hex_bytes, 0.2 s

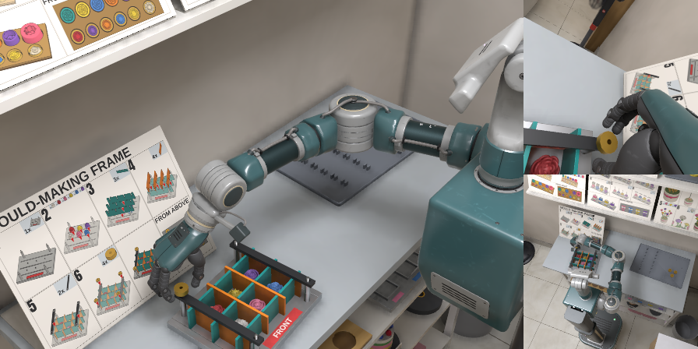R -156 939 870, 1 100 2, -86 2 -52, 39, tips 15 20 124, 24 74 125, 6 74 125, -10 40 66, -22 39 59. Base. Camera 1034, 0 61 79, 100 1 0

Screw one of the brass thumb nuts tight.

7F78047F87F87F143C979800800800800800800800800800800800800800800800800800800
